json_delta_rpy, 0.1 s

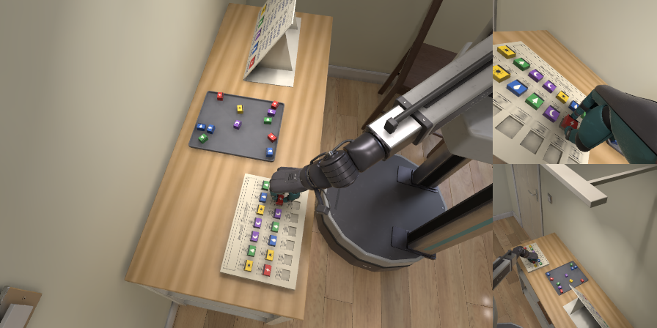R 500 420 47, 0 -1 -100, 100 9 0, 0, tips 15 33 122, 16 63 122, 7 32 70, -8 29 64, -17 31 56. Base. Camera 496 779 855, 14 -47 -87, -95 -31 1

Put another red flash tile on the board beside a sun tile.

{"arm": {"position": {"x": -0.3, "y": -0.6, "z": -1.8}}}
